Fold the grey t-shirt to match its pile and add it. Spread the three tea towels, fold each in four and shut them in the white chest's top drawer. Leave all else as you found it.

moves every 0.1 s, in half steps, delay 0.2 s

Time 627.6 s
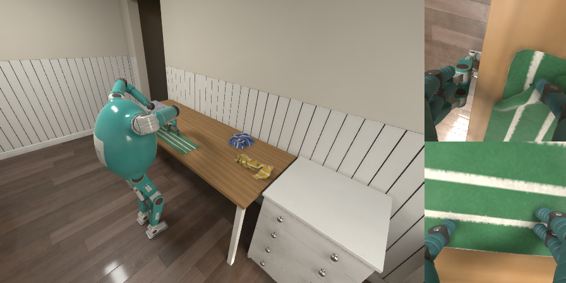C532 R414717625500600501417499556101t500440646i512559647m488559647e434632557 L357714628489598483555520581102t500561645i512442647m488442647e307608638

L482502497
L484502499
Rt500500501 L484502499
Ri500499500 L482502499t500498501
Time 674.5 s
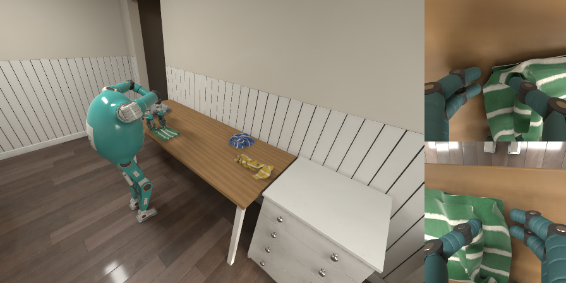C532 R358713640514598486424519562036t500473645i512526647m488526647e391618597 L380714665515598486564480426036t500527645i512474647m488474647e306621684

R481500521507506507500 L482500517505494507500
R479500522507506507500 L481500519507494507500
R479500520507506507500 L482500517507496507500e502486500
R482502517507506507500 L484500515505496507500
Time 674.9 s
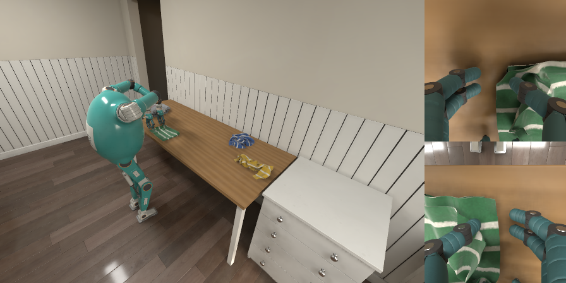C532 R354714644508599492426511566036t500473645i512526647m488526647e390619597 L376714668509599492568488428036t500527645i512474647m488474647e306620684

R486500514507504505500 L488500512505494507500
R489498510505504503500 L489500510505494505500
R493498507505502503500 L493498507503498504500
R495496505 L493494505
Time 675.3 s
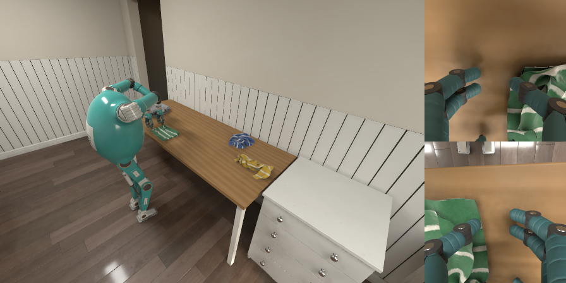C532 R351714648504600496428505569036t500473645i512526647m488526647e389620597 L373714672504600497571495430036t500527645i512474647m488474647e306618684

R495490505 L495490505500500502500
R494486503500500502500 L495486505
R494482503 L495484505502500502500
R496478503 L495480505
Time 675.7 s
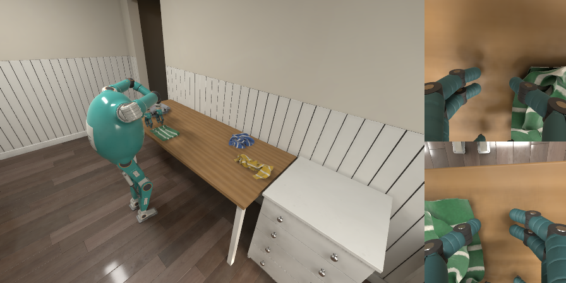C532 R349713649502600498428503570036t500473645i512526647m488526647e389620597 L372713673502600498572497430036t500527645i512474647m488474647e306617684

R496476503502500500500 L497474505
R496472503502500502500e500476500 L496472503
R496470503 L496470503500500502500
R498468502 L496468503
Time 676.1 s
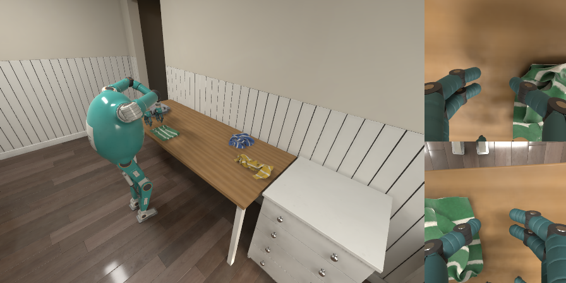C532 R348707649501600499428502570036t500473645i512526647m488526647e390616597 L371707674502600499572498430036t500527645i512474647m488474647e303614684

R498466500 L498466500
R498466500 L500468500
R498470498502500502500 L500470502502500502500
R498478498 L498476500
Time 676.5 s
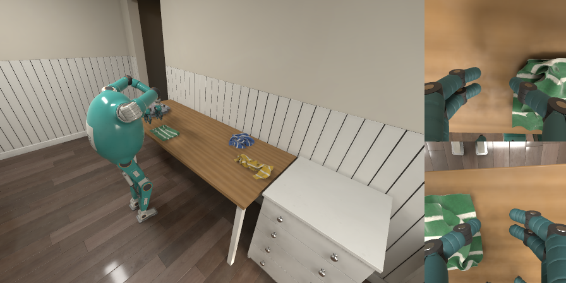C532 R348700650501600499428501570036t500473645i512526647m488526647e391611596 L370700674501600499572499430036t500527645i512474647m488474647e301610683

R500482500 L500482500
hold
R500498500
hold
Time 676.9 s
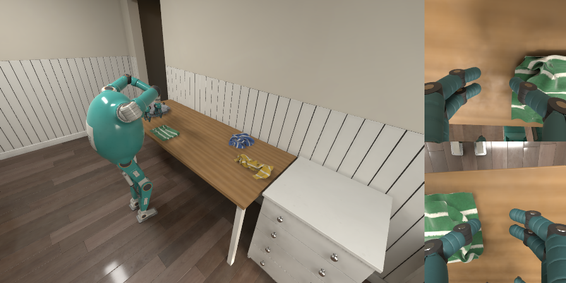C532 R348696650500600500428500570036t500473645i512526647m488526647e392608596 L370696674500600500572500430036t500527645i512474647m488474647e301608683

R500500500 L500500500
hold
R504500499500496502500 L500498502500502500500
R510500498503488506500 L501496506
R516500497506482509500 L504494510500504500500
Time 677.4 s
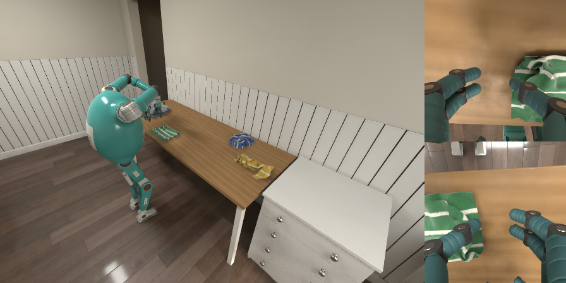C532 R347696650500600500428500570036t500473645i512526647m488526647e392608596 L370696675500600500572500430036t500527645i512474647m488474647e301608683

R517498495506480511500e539496490 L504494512500506500500
R521500493506476511500e544496487 L504494512500508500500
R525500492506474511500 L504494512500508500500
R529500489506474511500 L506494511500508500500
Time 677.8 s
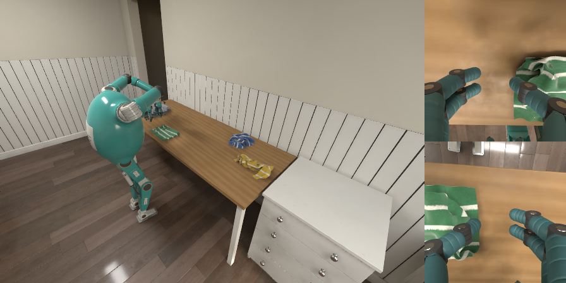C532 R351695649493600504420492559036t500473645i512526647m488526647e399608594 L370694677500600500569500428036t500527645i512474647m488474647e301608683

R529498489506474513500 L506490511500508500500
R528500487506474513500 L506492511500508500500
R530502485506474513500 L506494511500506500500
R532502485506476513500 L506494509500508500500
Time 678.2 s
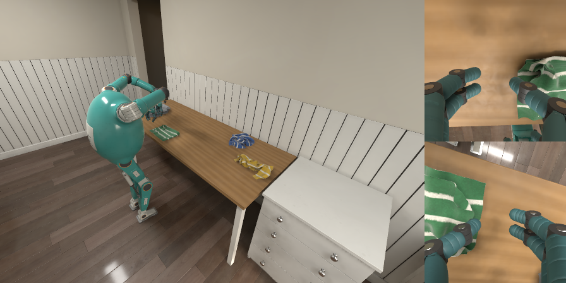C532 R357695646481598506410480539036t500473645i512526647m488526647e413610589 L372693680500600500564500423036t500527645i512474647m488474647e301608683

R536504482505476515500 L508492509500510500500
R541508477503476518500e555528465 L509492509500510500500
R546514472503478518500 L509492509500510500500
R546518472503480520500 L508492509500510500500
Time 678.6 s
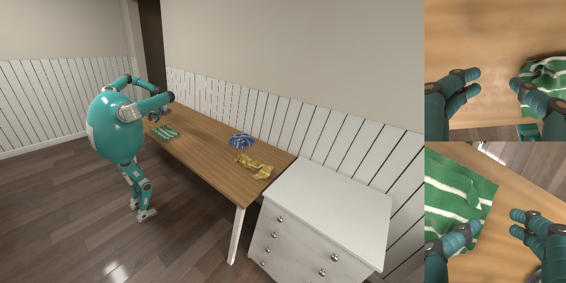C532 R363696643471595506407470523036t500473645i512526647m488526647e422614584 L373691681500600500560500420036t500527645i512474647m488474647e302608683

R540522473503480520500 L507492507500510500500
R527526481503482516500 L507494507500512500500
R513528492502486512500 L507492507500512500500
R502532498 L505494505500510500500
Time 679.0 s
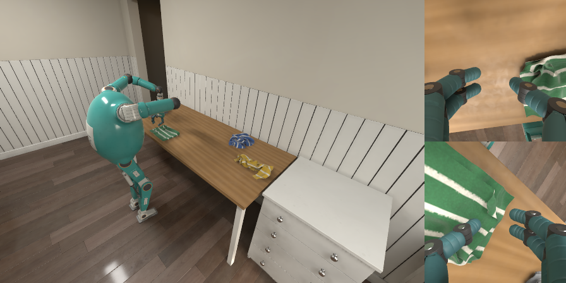C532 R373700637456590502411456507036t500473645i512526647m488526647e435625573 L375689683500600500552500414036t500527645i512474647m488474647e304608683

R494534501500498502500 L503494504500510500500
R492530501 L503496504500510500500
R492522501e491508508
R496512503 L500498502502504500500
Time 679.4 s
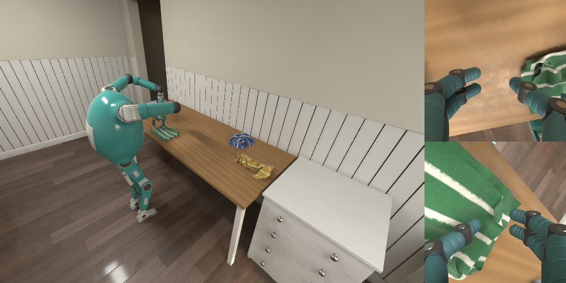C532 R372706637453588501412453504036t500473645i512526647m488526647e435631573 L376688684500600499546499411036t500527645i512474647m488474647e304607683

R498504502
L500500500500500500500
hold
hold
R494500501
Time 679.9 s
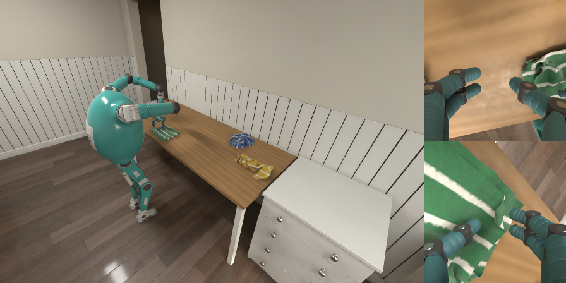C532 R372709637453588501412453504036t500473645i512526647m488526647e433632574 L376688684500600500544500410036t500527645i512474647m488474647e304607683

R488500500
R480502501
R476502502
R474502502502500500500
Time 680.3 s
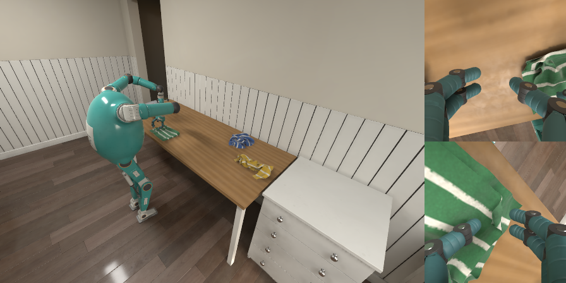C532 R369709637453588501412453504036t500473645i512526647m488526647e432632575 L376688684500600500544500410036t500527645i512474647m488474647e304607683

R472502502
R472504501
R472504501
R472504501
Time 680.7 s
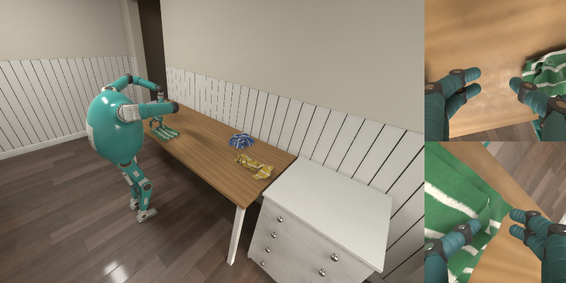C532 R363709638453588502412453503036t500473645i512526647m488526647e430633577 L376688684500600500544500410036t500527645i512474647m488474647e304607683

R470502501
R472502501
R472504501e484496513
R472504501e484494513
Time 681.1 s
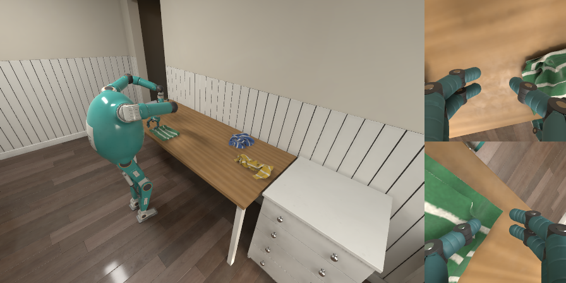C532 R357710638453588502412453503036t500473645i512526647m488526647e427633579 L376688684500600500544500410036t500527645i512474647m488474647e304607683

R472500501
R470500501
R472500501
R472500502
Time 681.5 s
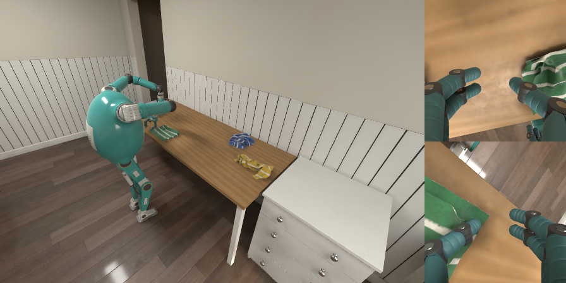C532 R351710638453588502412453503036t500473645i512526647m488526647e424632582 L376688684500600500544500410036t500527645i512474647m488474647e304607683

R472500502
R474500502
R476500502
R482500501
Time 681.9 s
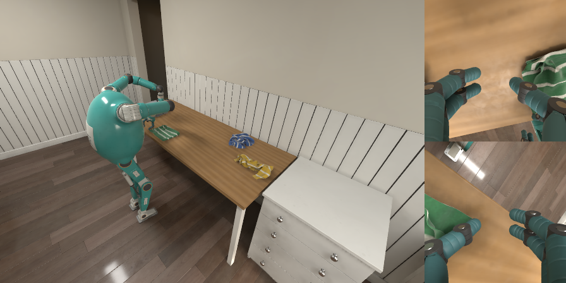C532 R344711638453588502412453503036t500473645i512526647m488526647e420633585 L376688684500600500544500410036t500527645i512474647m488474647e304607683

R488500500
R494500499
hold
hold
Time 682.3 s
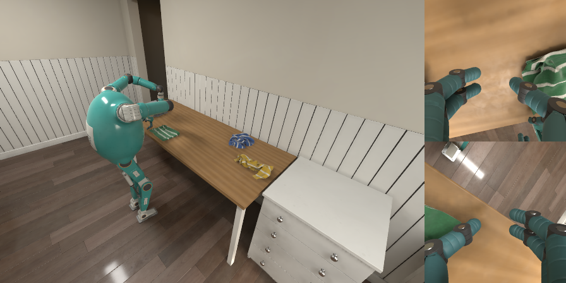C532 R342711638453588502412453503036t500473645i512526647m488526647e418633586 L376688684500600500544500410036t500527645i512474647m488474647e304607683

hold
R500484500
R502468502
R504456501e508468499
R506452501t500499500i500501500m500502500e510464498
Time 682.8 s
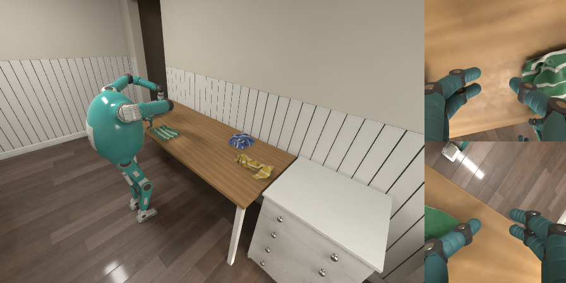C532 R342708638453588502412453503036t500473645i512526647m488526647e418632586 L376688684500600500544500410036t500527645i512474647m488474647e304607683

R510462500500502498500
R514478498497508494500t500496500i500504500m500504500
R520488497496514490500i500504500
R528496496494518487500t500496500i500504500m500503500
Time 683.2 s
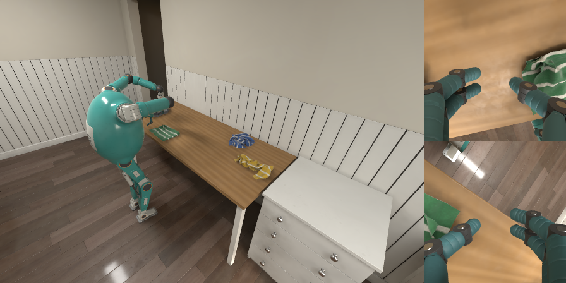C532 R344699638455589503411455506039t500471645i512527647m488528647e420624585 L376688684500600500544500410036t500527645i512474647m488474647e304607683

R537500492494520487500t500496500i500505500m500505500
R545500489493520485500t500496500m500504500
R553498487493520485500t500494500i500506500m500506500
R556500483493520485500t500496500i500503500m500504500e514462486
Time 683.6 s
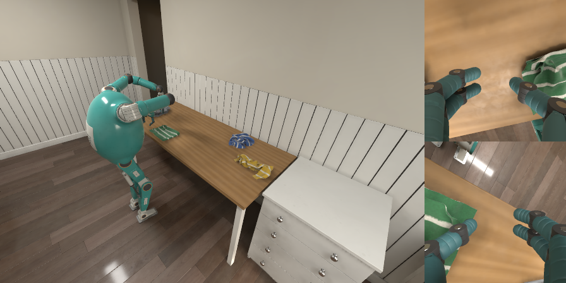C532 R352699637465593505409465521049t500466645i512533647m488532647e422617584 L376688684500600500544500410036t500527645i512474647m488474647e304607683

R560500482493522485500t500494500i500506500m500506500e518462483
R562500480493522485500t500497500i500504500m500504500e518466483
R561502478494520487500t500494500i500507500m500507500e518472483 Le504494499
R562498480494520487500t500496500i500504500m500504500
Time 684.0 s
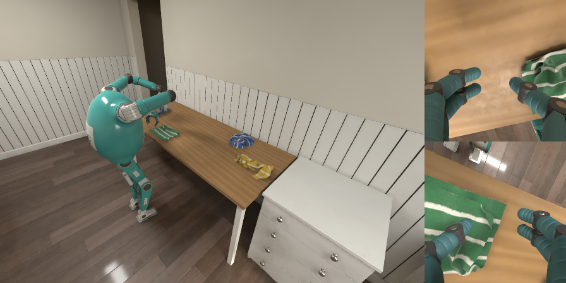C532 R363699633475597505410475535059t500461645i512537647m488537647e425611581 L376688684500600500544500410036t500527645i512474647m488474647e304607683

R561498478493520485500t500493500i500507500m500507500
R557502477493520485500t500496500i500504500m500503500
R551502478496520486500t500493500i500507500m500507500
R549502476496518488500t500496500i500504500m500504500
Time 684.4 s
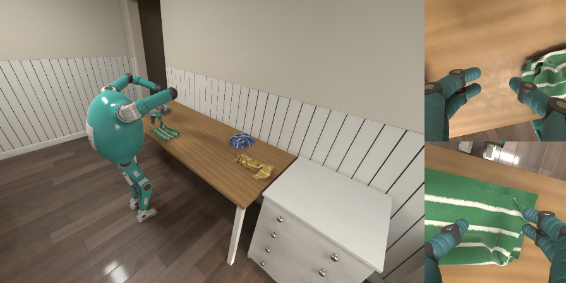C532 R378699628487599503415487551073t500454646i512544647m488544647e429604576 L376688684500600500544500410036t500527645i512474647m488474647e305606683

R547506476496514490500t500494500i500506500m500507500e512484484
R545510477497512492500m500504500e512488484
R543514475497512494500t500494500i500506500m500506500e514494484
R544518473497514494500t500497500i500503500m500503500
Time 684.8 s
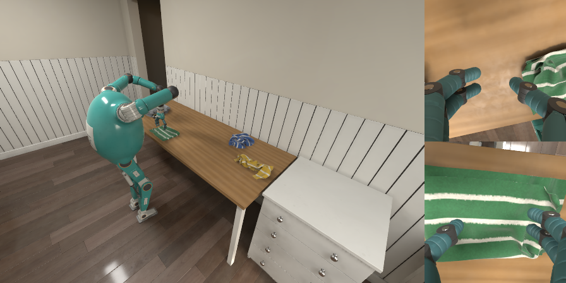C532 R389701623495600502421494561085t500448646i512550647m488551647e432601573 L376688684500600500544500410036t500527645i512474647m488474647e305606683

R539518476497512494500t500495500i500505500m500505500
R533516478497510494500t500497500i500503500m500503500
R526514484499508496500t500496500i500504500m500504500
R518510489500506498500
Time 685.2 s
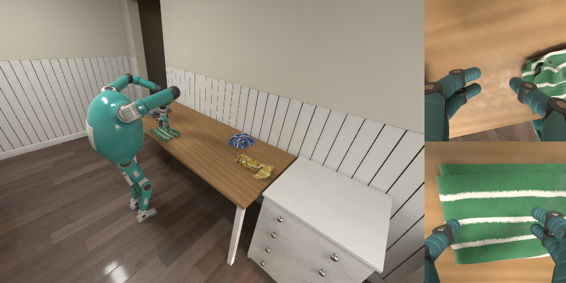C532 R398704618499600500426499568095t500443646i512555647m488555647e436601569 L376688684500600500544500410036t500527645i512474647m488474647e305606683

R509504492
R504502497
hold
hold
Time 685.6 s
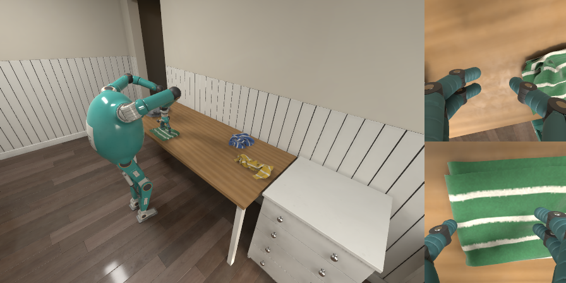C532 R400706616500600500428499570099t500441646i512557647m488557647e437601568 L376688684500600500544500410036t500527645i512474647m488474647e305606683

R502500502t500501500i500501500m500501500 L505504491500498500500
R509498503t500503500i500497500m500497500 L507506483498496498500
R513498506t500505500i500499500m500498500 L512510476496494499500
R515498508t500503500i500498500 L516510471496492499500
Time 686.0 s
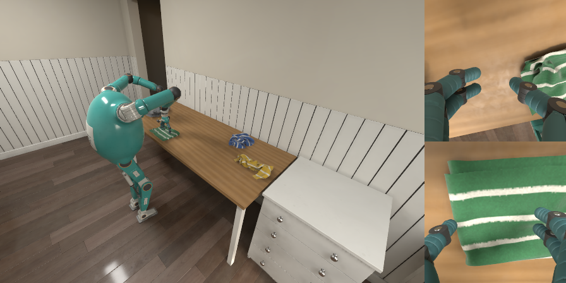C532 R401705616500600500428500570098t500442646i512557647m488557647e437602568 L377689683501600499545499411036t500527645i512474647m488474647e305607683

R515498508t500503500i500496500m500496500 L517512465495492497500
R517498507t500502500 L518512463495492497500
R518500509t500502500i500496500m500496500 L521514464495492497500
R518500509500500498500t500502500i500496500m500496500 L521514464495492497500
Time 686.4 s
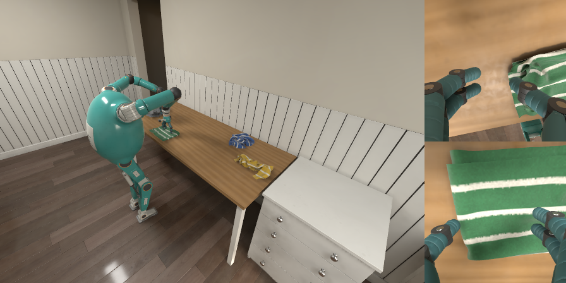C532 R404705618500600500428500570090t500446646i512553647m488553647e438602567 L380691675502600496550495414036t500527645i512474647m488474647e308608683

R515498508t500502500i500496500m500496500e498496502 L518514463495492497500
R515498508t500503500i500496500m500496500e498496500 L518514463495490497500
R515500506t500503500i500496500m500496500 L519514465495490497500
R517500505t500503500i500496500m500496500 L521512464495492497500
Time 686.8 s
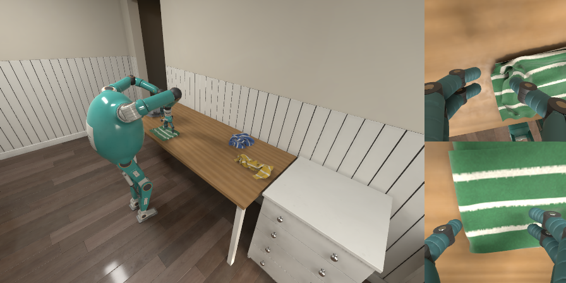C532 R408705620500600500428500570084t500448646i512549647m488549647e438602566 L385694667505600493556491417036t500527645i512474647m488474647e312610682

R517502505t500503500i500496500m500496500 L522514460495494497500
R515502508t500503500i500496500m500496500 L526512457495496495500
R515502508t500503500i500496500m500496500 L527512455493496495500
R517504505t500503500i500495500m500495500 L527512453493496497500
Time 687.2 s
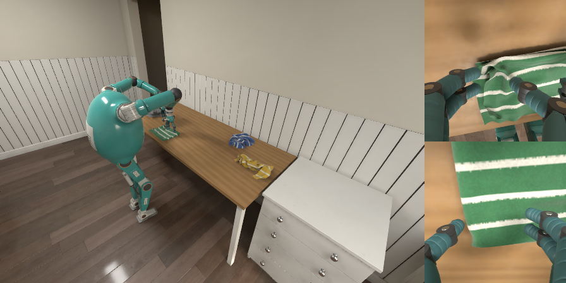C532 R412705621500600500428500570076t500452646i512545647m488545647e439603566 L390697659508599490559487421036t500527645i512474647m488474647e316613681

R517504505t500503500 L527512455493496495500e529506493
R515504506t500503500i500495500m500495500 L526512457495496495500e527506492
R513506506t500505500 L523512464495494495500
R511506504t500505500i500496500m500496500 L520512470493494495500
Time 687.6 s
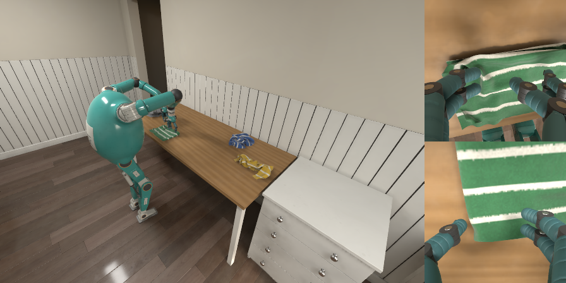C532 R415706622500600500428500570069t500455646i512540647m488540647e440605565 L395699650511598486561482423036t500527645i512474647m488474647e321614680

R506512501t500505500 L513520478493496497500
R504512501t500501500i500499500m500499500 L508522487495496497500
R502518502t500504499i500496499m500496499 L505522495
R500526500t500503500i500499500m500499500 L500524500
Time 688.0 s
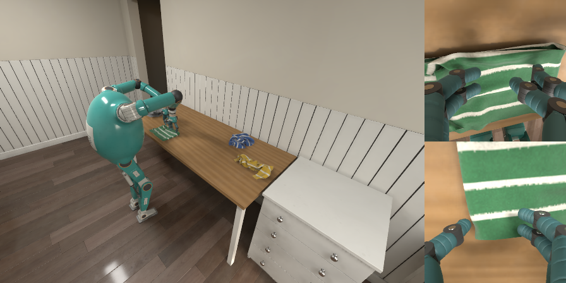C532 R417708623500600500428500570059t500460646i512537647m488537647e440607565 L399703644515597482564477426036t500527645i512474647m488474647e325618679

R500528500t500504500i500497500m500497500 L498522500
R502524500t500501500i500501500m500501500 L500518500
R500514500 L500510500
Rt500499500 L500504500
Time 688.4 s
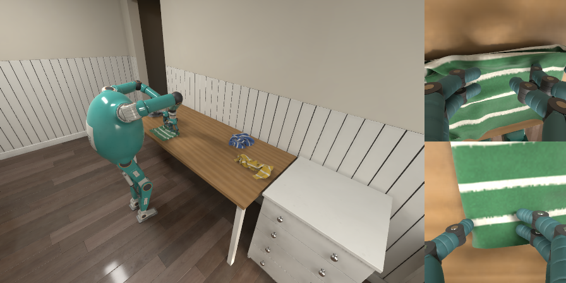C532 R417713623500600500428500570053t500464645i512534647m488534647e440611566 L399708643516597482564476427036t500527645i512474647m488474647e326621679

R500500500
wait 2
R500502500
R500504500
R500506500
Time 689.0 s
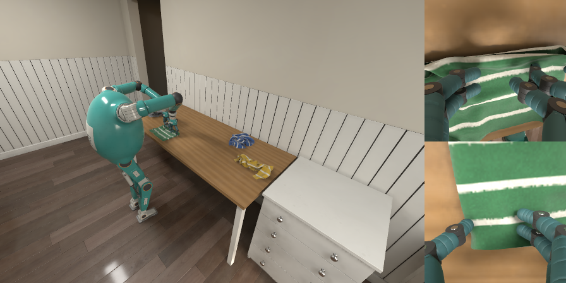C532 R417714623500600500428500570055t500463645i512536647m488536647e440611566 L399708643516597482564476427036t500527645i512474647m488474647e326621679

R500506500
R500506500
R500504500
R500504500
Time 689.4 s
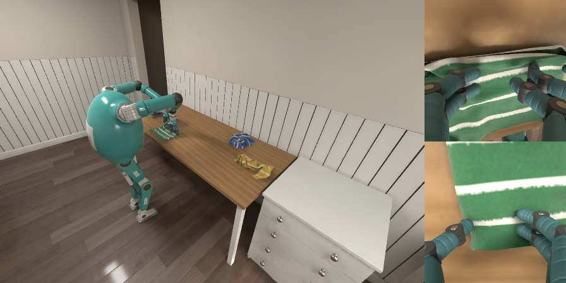C532 R417715623500600500428500570056t500463645i512536647m488536647e440612567 L399708643516597482564476427036t500527645i512474647m488474647e326621679

R500506500
hold
hold
hold
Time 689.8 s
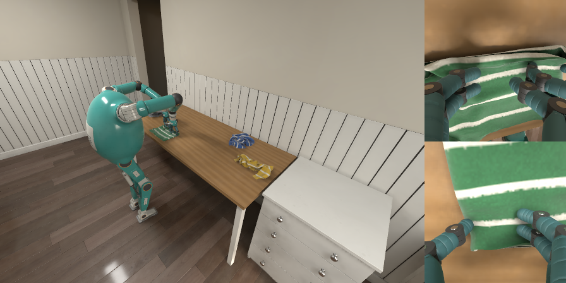C532 R417716623500600500428500570056t500463645i512536647m488536647e440613567 L399708643516597482564476427036t500527645i512474647m488474647e326621679

R500502500
hold
Rt500500501
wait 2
R500502500
R500504500 L500504500
Rt500500499i500501500m500501500 L500510500
R500504500 L500514500498500500500
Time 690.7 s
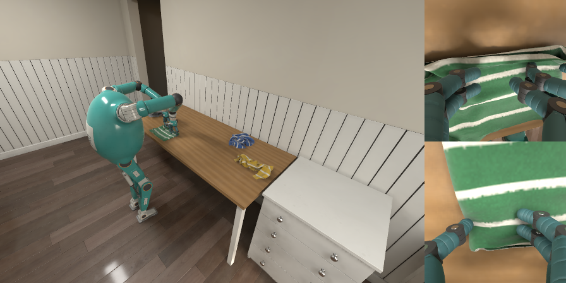C532 R417717623500600500428500570056t500463646i512536646m488536646e440613567 L399708643516597482564476427036t500527645i512474647m488474647e326621679

L500514502
R502504500 L502514502
L502514500
R500504500m500501501 L500510500
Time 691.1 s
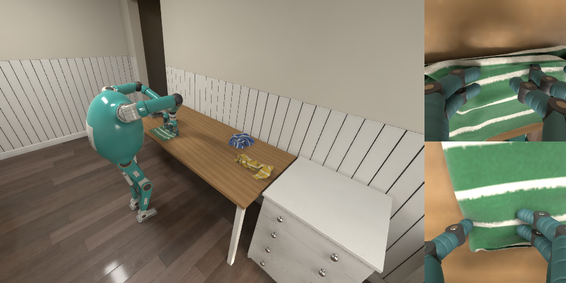C532 R417717623500600500428500570056t500463645i512536646m488536646e440613567 L399712644515597481564476427036t500527645i512474647m488474647e326624679

Ri500501501
hold
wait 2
L499500504
L495500507
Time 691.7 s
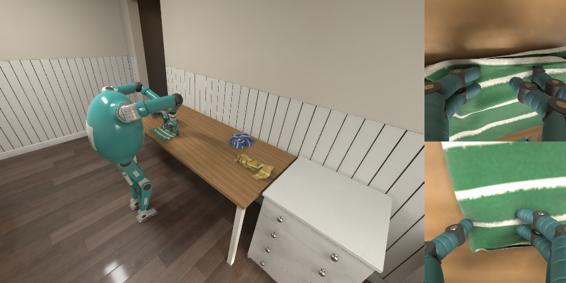C532 R417717623500600501428500570056t500463645i512536647m488535647e440613567 L399713643515597481564476427036t500527645i512474647m488474647e326625679

Rm500502500 L490502512
L488502514
L488502514
L486500516
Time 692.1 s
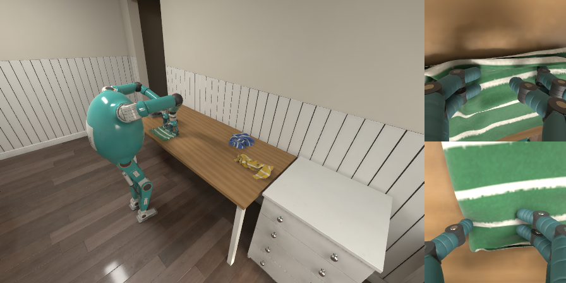C532 R417717623500600501428500570056t500463645i512536647m488536647e440613567 L397713646516597481564476427036t500527645i512474647m488474647e324625680

L486500516
Ri500502500 L486500516500502498500
L486502516
L484502517
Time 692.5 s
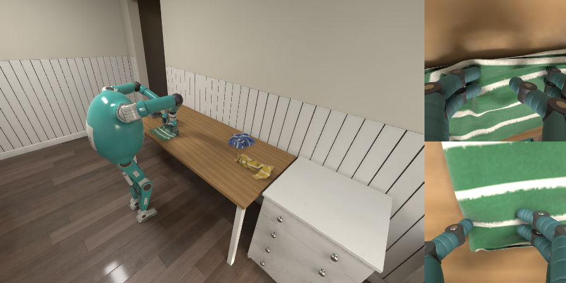C532 R417717623500600501428500570056t500463645i512536647m488536647e440613567 L394713649516597481563475427036t500527645i512474647m488474647e320624681

L486502516
L486500516
Ri500502501 L486500516
L484502517502500500500
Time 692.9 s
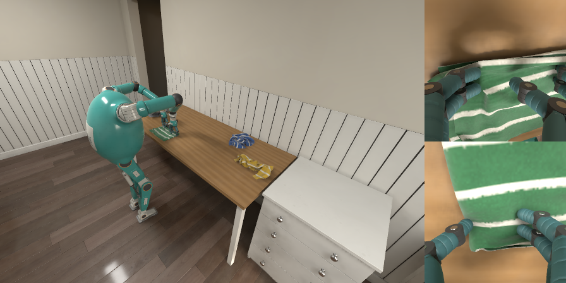C532 R417717623500600501428500570056t500463645i512536646m488536646e440613567 L391714652516597481563475426036t500527645i512474647m488474647e317624682

L484502517e488490504
L486502516
L486500516
Rm500501501 L484502517
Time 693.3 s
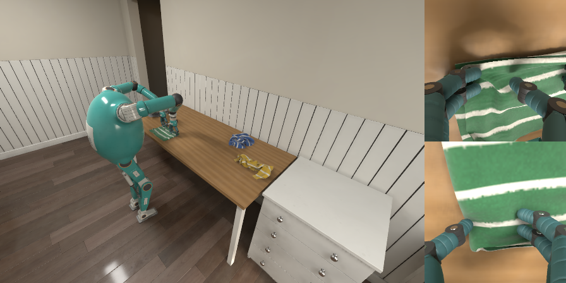C532 R417717623500600501428500570057t500463645i512536647m488536646e440613567 L388714656517597482563475426035t500527645i512475646m488474647e313623683

R500506500 L484502517
L485502519
R500504500 L484502517
L486500516
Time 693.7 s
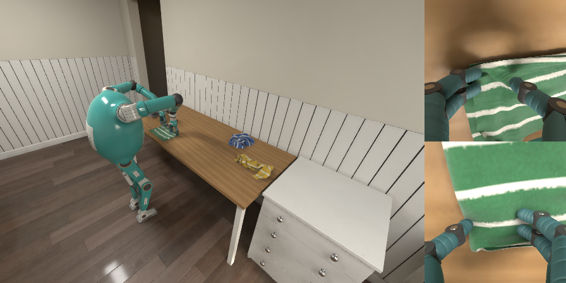C532 R417717623500600501428500570056t500463645i512536647m488536647e440613567 L384714659516597482563475426036t500527645i512474646m488474647e310622683

Rm500501500 L488500514
L490502514
R500506500 L491502509
L493500507
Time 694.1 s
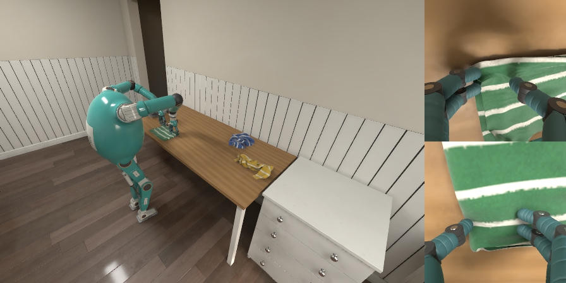C532 R417717623500600501428500570057t500463645i512536647m488536647e440613567 L382714662516597482563475426036t500527645i512474646m488474647e307622684

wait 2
Ri500502500
hold
R500502500 L500498502
R500490500 L497488507
R500474500 L494476511
